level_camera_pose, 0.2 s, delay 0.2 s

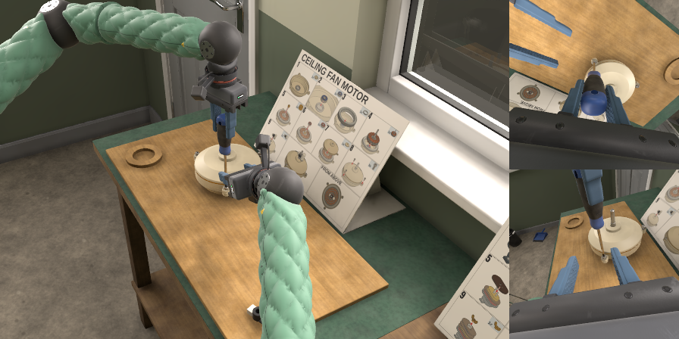R -43 773 1031, -43 41 80, 88 0 48, 52. L -71 709 1111, 0 100 0, -72 0 70, 32. Base. Camera 936, 0 60 80, 100 0 0
R489693508457541580588500548052 L482677528500600500428500570032 B500500500

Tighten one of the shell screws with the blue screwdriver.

L482678528500600500511500599023
